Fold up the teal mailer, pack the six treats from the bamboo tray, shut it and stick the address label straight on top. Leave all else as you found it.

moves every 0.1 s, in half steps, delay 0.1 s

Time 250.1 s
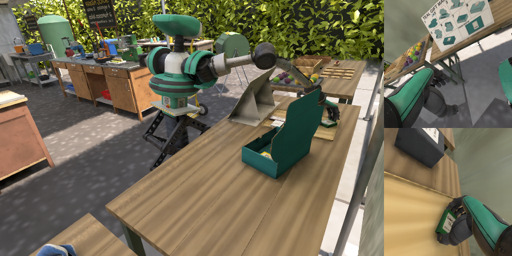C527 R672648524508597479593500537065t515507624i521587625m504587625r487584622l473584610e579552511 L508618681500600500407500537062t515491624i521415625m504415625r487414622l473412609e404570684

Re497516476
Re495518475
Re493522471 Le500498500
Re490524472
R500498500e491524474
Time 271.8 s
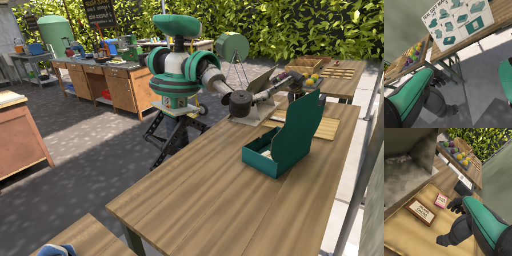C527 R628628536499600499555501584077t515501625i521593626m504593625r487593622l473593608e545590475 L508618681500600500407500537062t515491624i521415625m504415625r487414622l473412609e404570684

R533516590504488498500t500496500i500504500m500504500r500504500l500504498
R531514576504492498500l500501500e570362550
R526510558501494498500l500501500e560374557
R515506532
hold
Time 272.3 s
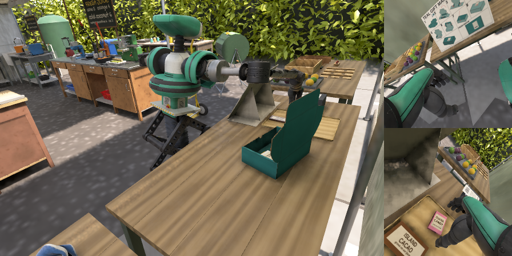C527 R637633559499600498545502589087t515496625i521598626m504597625r487598622l473598606e567558488 L508618681499600500407500537062t515491624i521415625m504415625r487414622l473412609e404570684

R503500499
hold
hold
R502522501
R502546501
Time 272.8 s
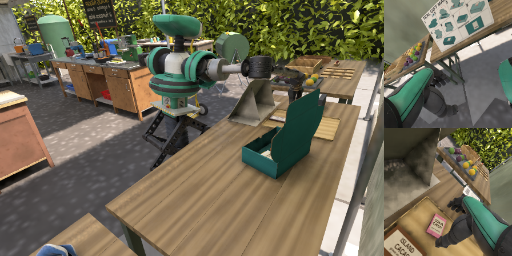C527 R637633560499600500546501589087t515496625i521598626m504597625r487598622l473598606e567558489 L508618681500600500407500537062t515491624i521415625m504415625r487414622l473412609e404570684

R502558501
R503556499
R501546498
R500534500
R499520502
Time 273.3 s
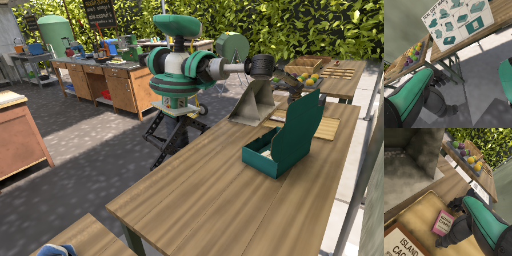C527 R638647559499600499546501589087t515496625i521598626m504598625r487598622l473598606e570559493 L508618681499600500407500537062t515491624i521415625m504415625r487414622l473412609e404570684

hold
Rm501500500r500498500l500498501
R500506500499500502500t500504501i500498501m500498500
Rt500510501i500495501m500497500r500498500
Rt500514502i500493501m500496500
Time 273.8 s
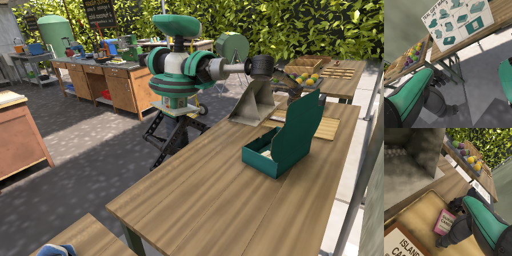C527 R638648560500600501546499589085t515497625i521597626m504595625r487597622l473597606e571560493 L508618681500600500407500537062t515491624i521415625m504415625r487414622l473412609e404570684

Rt500511501
R498508496t500508500i500493500m500498500
Rt500501499i500495500r500497500l500498501
Rt500502499i500493500m500498500
Rt500504499i500491501m500497500
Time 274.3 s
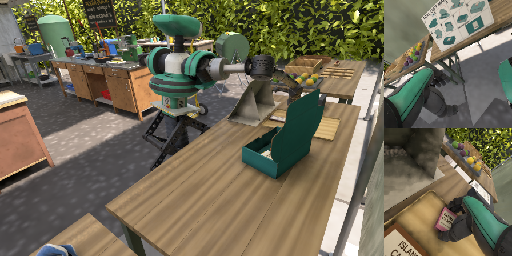C527 R638648560500600501546499589067t515511626i521595626m504591625r487595622l473596607e571560493 L508618681500600500407500537062t515491624i521415625m504415625r487414622l473412609e404570684

Rt500490499i500497500m500502500
Rt500494499m500500499r500495500l500496501
Rt500493499i500500499m500499500r500496500l500498501
Rt500501499i500496499m500496500r500495500l500497501
Rt500500499i501500500m500499500r500497500
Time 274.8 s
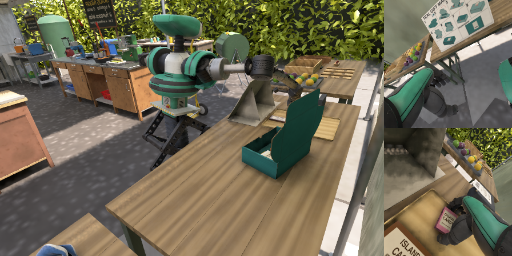C527 R638649560500600500546500589071t515505625i521590625m504590625r488590622l473592608e571560494 L508618681500600500407500537062t515491624i521415625m504415625r487414622l473412609e404570684

Rt500507500i500498500m500498500r500498500
Rt500501500
Rt500502500i500499500m500499500r500497500l500497500
Rt500506500i500497500m500498500
Rt501512500i500494501m500496500
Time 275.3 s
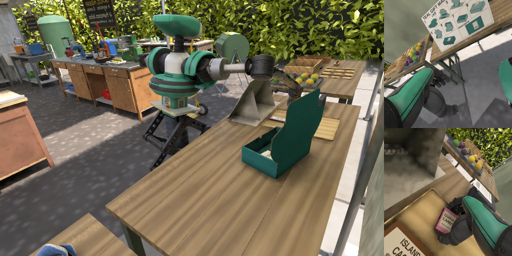C527 R638649560499600500546500589065t515508624i521588625m504588625r488586622l473588609e571560494 L508618681500600500407500537062t515491624i521415625m504415625r487414622l473412609e404570684

Rt501516499i500492500m500495500r500498500l499497500
Rt500514499
Rt500514499i500492500r500497500l500497500
hold
hold
R500470500
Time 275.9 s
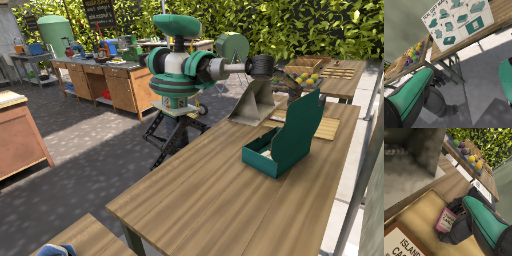C527 R638649560499600500546500589061t515511624i521586626m504586625r487586622l473583609e571560494 L508618681500600500407500537062t515491624i521415625m504415625r487414622l473412609e404570684

R501442496
R493426481500502500500
R486428464500504500500
R479450452500506500500e440606435
R476474446500508500500e438626453
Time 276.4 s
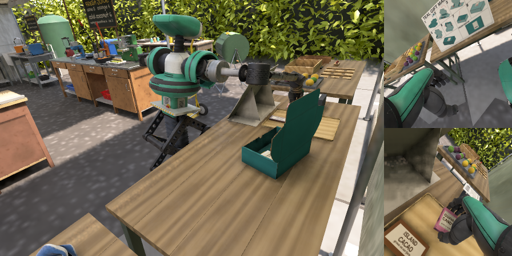C527 R635633554500600501548499588061t515511625i521586626m504586625r487585622l473583609e560571481 L508618681500600500407500537062t515491624i521415625m504415625r487414622l473412609e404570684

R476486436499510502500e438608470
R472484423499510502500e435588478
R467480410497510501500e430570479
R461482401497512501500e428550478
R459480400499512502500
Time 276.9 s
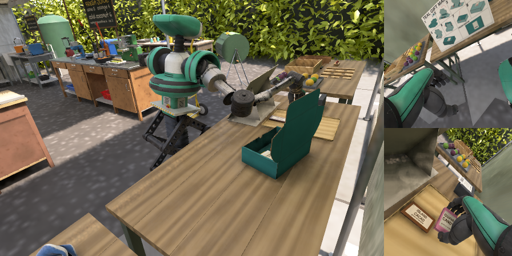C527 R628629535500600501556499583061t515511625i521586626m504586625r487585622l473583609e546592476 L508618681500600500407500537062t515491624i521415625m504415625r487414622l473412609e404570684

R461480401499512502500
R461480401499512502500
R459484400499512502500
R457486403499512502500
R451490404498514503500e441508491
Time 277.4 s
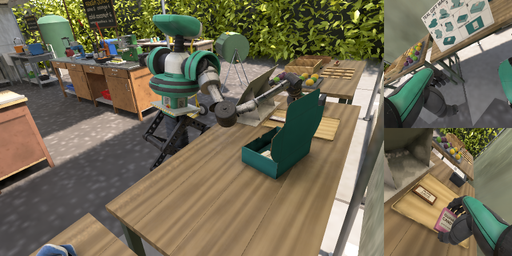C527 R615624506501600501566499575061t515511625i521586626m504586625r487585622l473583609e524603473 L508618681500600500407500537062t515491624i521415625m504415625r487414622l473412609e404570684

R448494405498514503500t499514499
R446496405497514501500
R443498409499516502500
R443500409499516502500
R443500409500516500500
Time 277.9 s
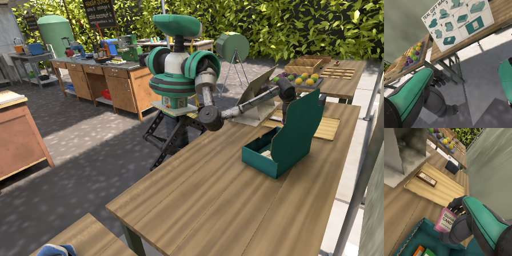C527 R600623481500600500576500565061t515511625i521586626m504586625r487586622l473583609e508606473 L508618681500600500407500537062t515491624i521415625m504415625r487414622l473412609e404570684

R443500409499516502500
R446500413499514502500
R463500444499508502500e472492498
R486500478
hold
